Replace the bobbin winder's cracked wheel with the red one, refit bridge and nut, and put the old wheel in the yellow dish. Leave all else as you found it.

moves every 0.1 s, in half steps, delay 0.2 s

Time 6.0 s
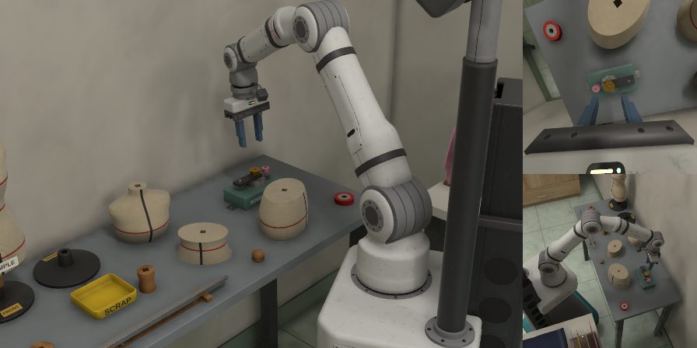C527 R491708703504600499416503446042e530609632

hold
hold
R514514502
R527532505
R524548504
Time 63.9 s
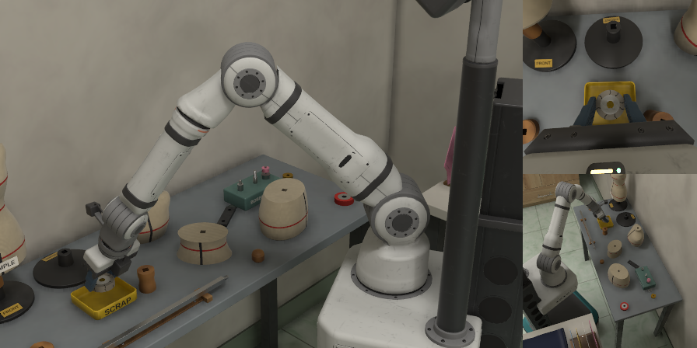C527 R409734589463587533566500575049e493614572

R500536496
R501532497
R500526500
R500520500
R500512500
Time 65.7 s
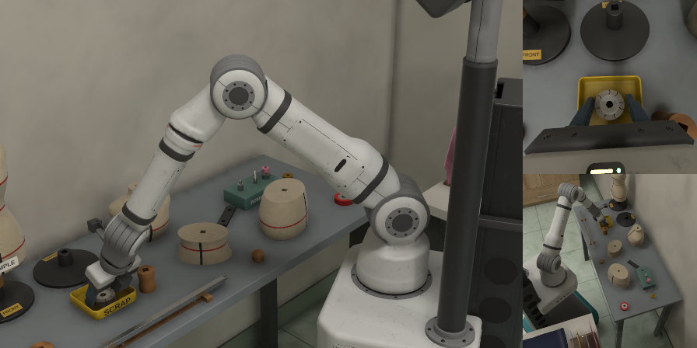C527 R409742588463587533566500575058e488619571

R513430509500518500500
R528428522500528500500
R548430537500534500500
R566436551500536500500
R577446561500534500500
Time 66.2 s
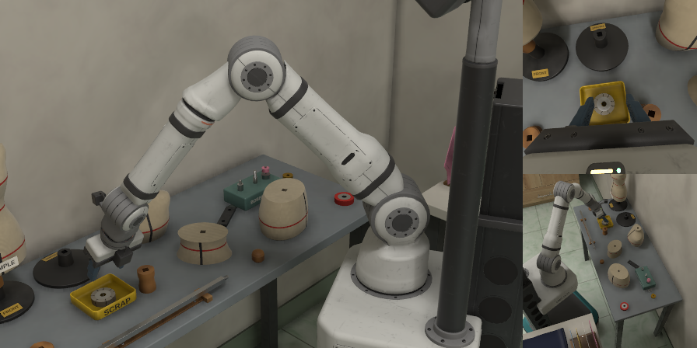C527 R416725593469587539579500561058e499609572

R583454565499530498500
R586462566499528498500
R587470567502526499500
R587476567502524499500
R589478567500522500500
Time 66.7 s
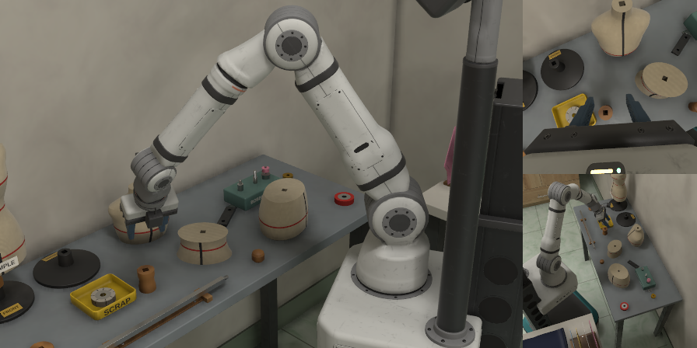C527 R438713610481587546593500537058e515598578

R590482568500522500500
R590484568499522498500
R587488567499522498500
R589490567502522499500
R590492568502520499500
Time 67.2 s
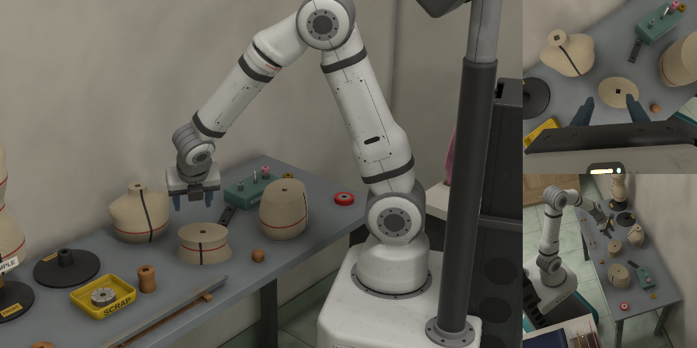C527 R463709629491587548599501517058e530591584

R590494568500520500500
R590496568499520498500
R589498567501520497500
R590502568502520499500
R591504568502522499500
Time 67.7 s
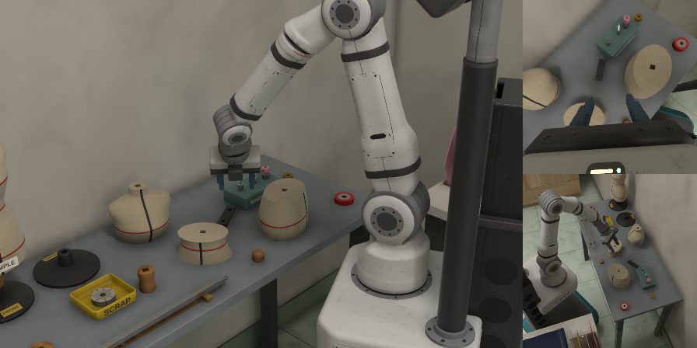C527 R488707647501587549600500498058e542589587

R591506568500522500500
R589506567500520500500
R590508568502522499500
R589512567501522497500
R587518567499522498500
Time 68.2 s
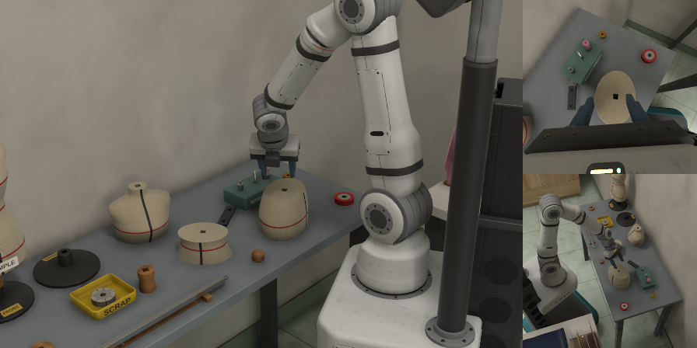C527 R513709665510587548597501477058e547588592

R589522567500524500500
R587524567502526499500
R586530566502528499500
R585538564502530499500
R578546558500532500500
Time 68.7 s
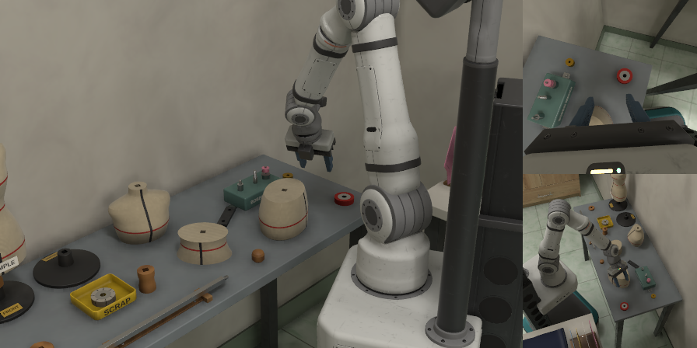C527 R537716682521588543589500455058e548591605

R564554547499534498500
R547556533501534497500
R526548519502528499500
R511534508502518499500
R504516503
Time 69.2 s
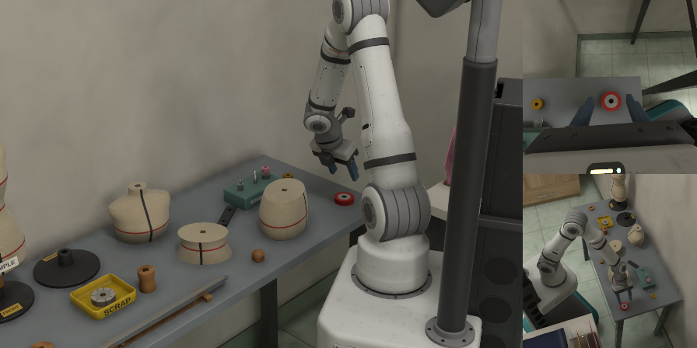C527 R553729693533588535572500431058e547600625

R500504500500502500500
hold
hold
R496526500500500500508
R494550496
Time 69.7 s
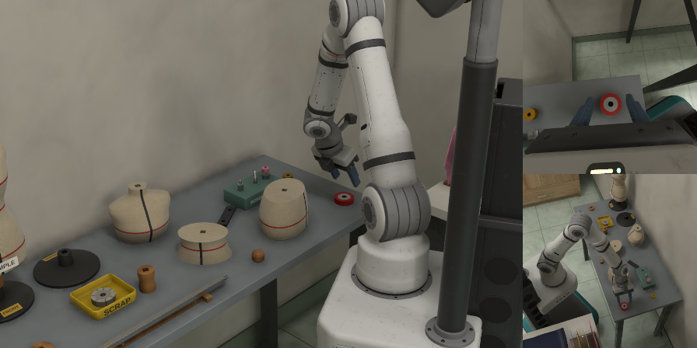C527 R553732693535587534570500428058e547601627

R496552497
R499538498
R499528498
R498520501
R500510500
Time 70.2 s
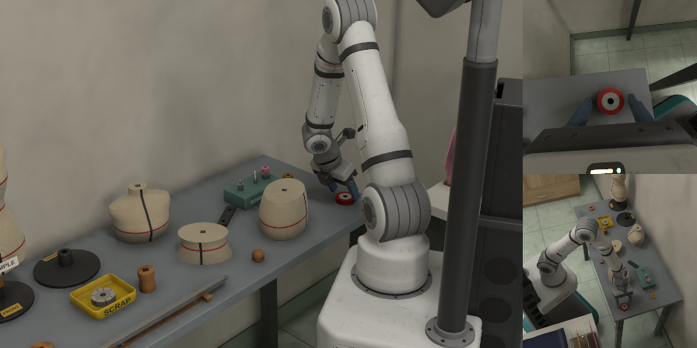C527 R552742693535588534570500428066e543608635

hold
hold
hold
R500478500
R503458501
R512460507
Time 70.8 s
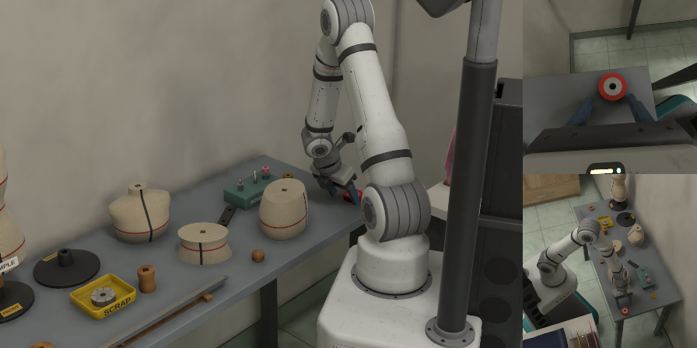C527 R552743693535588534570500428066e543607635

R525476515
R531498519
R530514517
R519528511
R504532505
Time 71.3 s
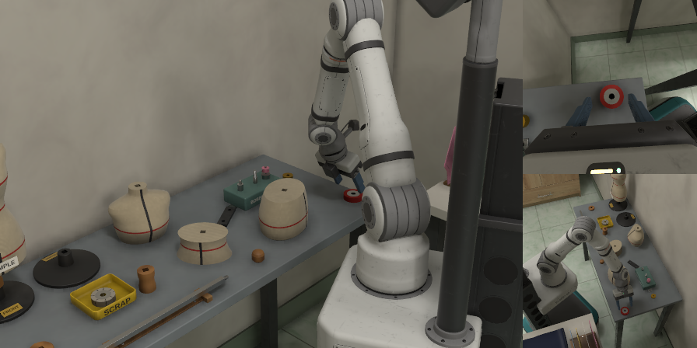C527 R558737696535588534570500428066e548605633

R500528500
R500520500
R500510500
hold
hold
